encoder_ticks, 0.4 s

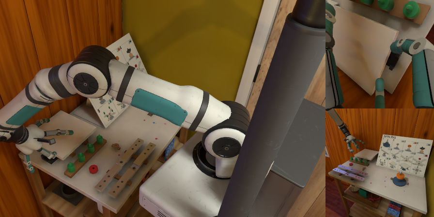R joints -29 65 69 -35 64 -12, 656 183 99, 9 -54 -84, 49 75 -44, 149, tips 0 -104 140, 40 -13 146, 61 83 140, -24 34 147, -97 -31 140. Torso joints 781. Base. Camera -114 534 952, 44 -62 -65, -78 -62 7
1718,2783,2836,1648,2771,1910,149,0,-104,140,40,-13,146,61,83,140,-24,34,147,-97,-31,140,781,0,0,2048

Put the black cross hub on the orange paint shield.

1702,2883,2702,1647,2816,1889,149,0,-104,140,40,-13,146,61,83,140,-24,34,147,-97,-31,140,781,0,0,2048
